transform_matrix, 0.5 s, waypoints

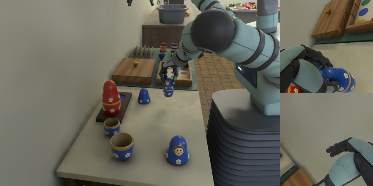R 533 -225 404, 0 0 -100, 100 0 0, 81, tips 13 -10 103, 18 89 104, 3 90 105. L 416 -47 114, 1 -1 -100, -71 70 -1, 26, tips 13 -19 104, 20 -58 105, 5 -58 105. Base. Camera 531 755 508, 1 -87 -49, -100 -1 -1
right matrix: 0.000 1.000 0.003 0.533 1.000 0.000 0.002 -0.225 0.002 0.003 -1.000 0.404; gripper: 0.081; thumb: 0.013 -0.010 0.103; index: 0.018 0.089 0.104; middle: 0.003 0.090 0.105
left matrix: -0.703 -0.711 0.005 0.416 -0.711 0.703 -0.006 -0.047 0.001 -0.008 -1.000 0.114; gripper: 0.026; thumb: 0.013 -0.019 0.104; index: 0.020 -0.058 0.105; middle: 0.005 -0.058 0.105
base: 0.000 0.000 0.000

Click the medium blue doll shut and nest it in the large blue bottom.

right matrix: 0.001 1.000 0.002 0.533 1.000 -0.001 0.001 -0.225 0.001 0.002 -1.000 0.404
left matrix: -0.703 -0.712 0.006 0.553 -0.712 0.703 -0.003 0.078 -0.002 -0.007 -1.000 0.134; gripper: 0.011; thumb: 0.014 -0.034 0.101; index: 0.019 -0.050 0.103; middle: 0.005 -0.051 0.102
